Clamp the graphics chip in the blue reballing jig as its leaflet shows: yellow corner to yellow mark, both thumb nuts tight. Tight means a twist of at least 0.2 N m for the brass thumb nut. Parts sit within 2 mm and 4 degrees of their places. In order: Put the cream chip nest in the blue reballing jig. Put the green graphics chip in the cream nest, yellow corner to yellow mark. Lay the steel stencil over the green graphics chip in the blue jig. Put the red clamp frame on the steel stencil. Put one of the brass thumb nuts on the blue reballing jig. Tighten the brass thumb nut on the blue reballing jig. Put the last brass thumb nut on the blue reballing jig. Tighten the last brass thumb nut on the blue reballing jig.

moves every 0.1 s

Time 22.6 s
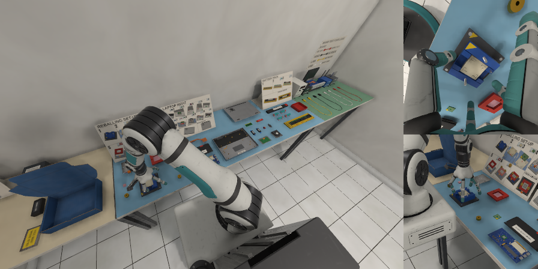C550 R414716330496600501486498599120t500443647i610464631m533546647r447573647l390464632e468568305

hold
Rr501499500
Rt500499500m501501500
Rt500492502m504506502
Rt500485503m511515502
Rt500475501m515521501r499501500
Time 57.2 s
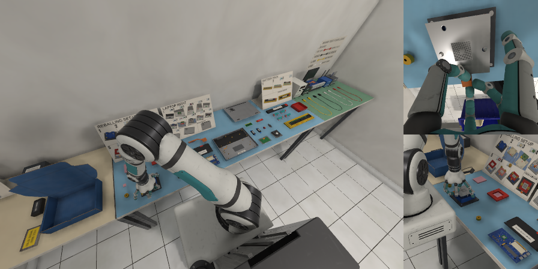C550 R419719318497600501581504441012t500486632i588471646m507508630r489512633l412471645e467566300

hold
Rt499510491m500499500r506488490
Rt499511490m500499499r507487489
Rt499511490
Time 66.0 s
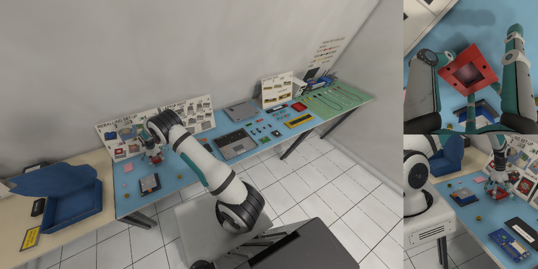C550 R415724377500600500544500410093t500443647i598468641m530544647r469544647l406469643e469589329

R501470486500501500500m494485497l505502502
R500468475
R499473461
R499482449m494485497r506485497l501500501
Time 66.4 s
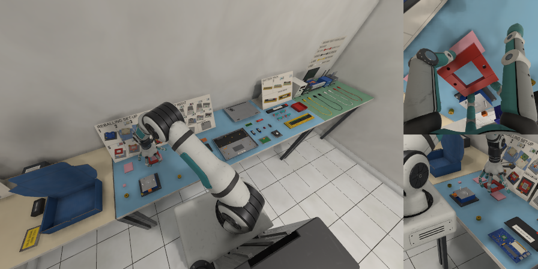C550 R414712366500600500543500410093t500443647i598468641m531543647r470543647l411471645e471576322

R499491444
R499496444500501500500
R499499449
R499500455m495485497r505484497
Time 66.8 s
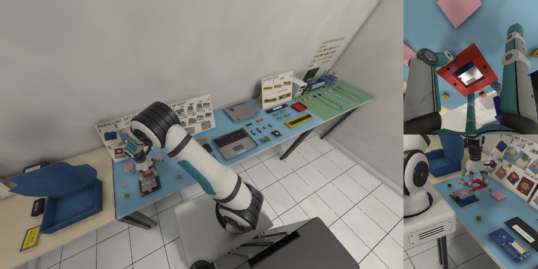C550 R413710342500600501542501409093t500443647i598468641m531543647r470543647l411471645e470568310

R500501463
R500503471
R501505482
R501506492
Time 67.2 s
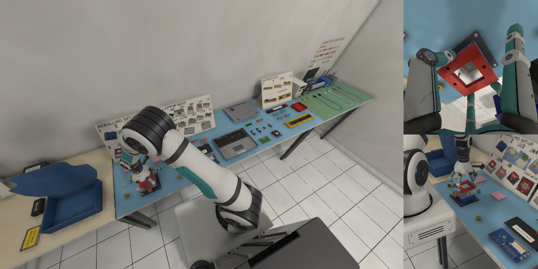C550 R413712330500600501542501409093t500443646i598468641m530543646r469543647l411471645e468567304

R501505497m496484497r504484497
R501502499
R501500499
hold
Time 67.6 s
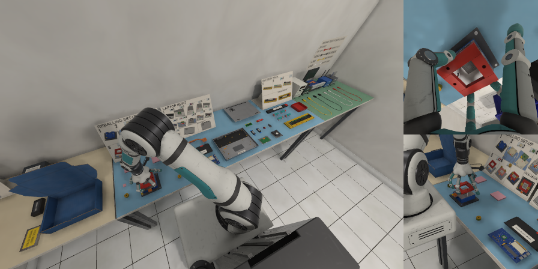C550 R412714329500600500542500409093t500442646i598468641m531542646r469543647l411471645e467568304

R501499500
hold
hold
Rt500520497m497484497r504484497
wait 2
R502499499
R503500499
R504500499500500501500r503484497
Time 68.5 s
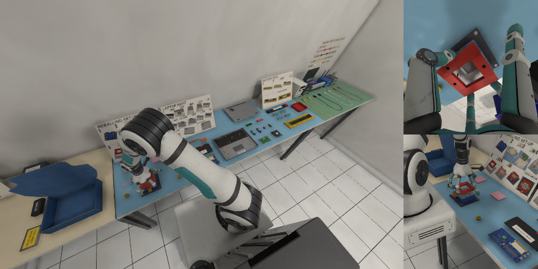C550 R413714329500600500542500409093t500442647i598468641m531542646r469542646l411471645e467568304

R503500499
R501501499
R501502499
R501503499
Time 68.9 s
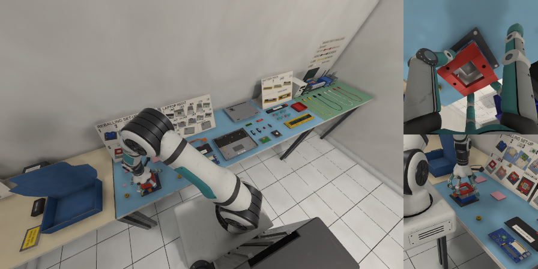C550 R413715329499600500542500409093t500442647i598468641m531542646r469542646l411471645e467568305

R501504500m498484497r502484497
R501504500
R501503500
R501503499
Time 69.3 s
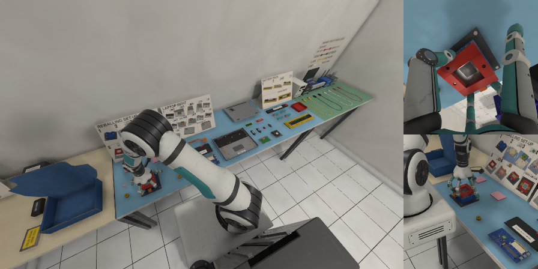C550 R413717329499600500542500409093t500442647i598468641m531542646r469542646l411471645e466570305

R501504499
R501504500
R501503500
R501501500
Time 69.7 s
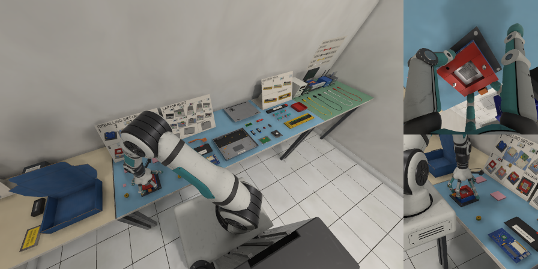C550 R413720329499600500542500409093t500442647i598468641m531542646r469542646l411471645e465572306

R501500500
R501500500
hold
Rm499484497r501484497
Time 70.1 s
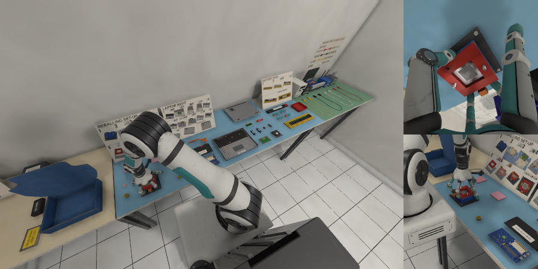C550 R413720329499600500542500409093t500442647i598468641m531542646r469542646l411471645e464572306

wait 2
Rt500517498i501500499m496489499r503488499
Rt500506502i498501501m503499502r495497502l501500500
Rt500487504i496502502m511510504r486513504l502501501
Rt500473501i494502502m519525501r483523501l503501501
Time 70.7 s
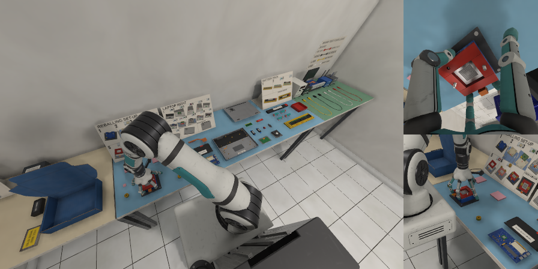C550 R413720329499600500542501409100t500440649i593470644m534545649r464545649l412471646e464572306

R502500499t500472498m518528498r484527498
Rt500481496i500500499r490520496
hold
Rt500498500i504499497m502503499r497504499
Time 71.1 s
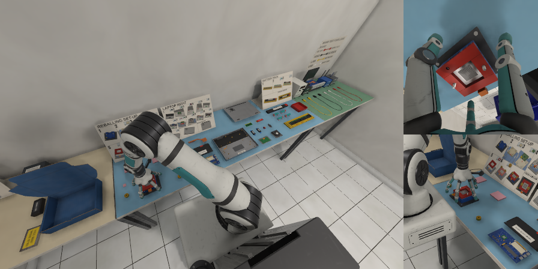C550 R413721329499600500542501409158t500411647i585472648m552572647r448572647l414472646e464572306

Rt500499500
Rt500501500i500500498m500499500r500499500l501500500
R501494500t500508500i496501498m498496500r503496500l504501500
R501486500t500512500i493502498m495494500r505493500l507502500
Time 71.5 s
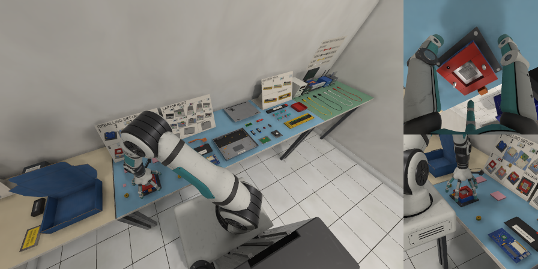C550 R413719329499600500542500409156t500416647i581474648m551570647r449570647l417473647e465571306

R499477498500499500500t500511500i492503498m494492500r506492500l509503500
R495471496500498500500t500508500i492503499m494492500r506492500l510503500
R483475491500494500500i491503500m494492500r506491500l510504500
R469484484500489500500t500504500i490503500m494492500r506491500l510504500
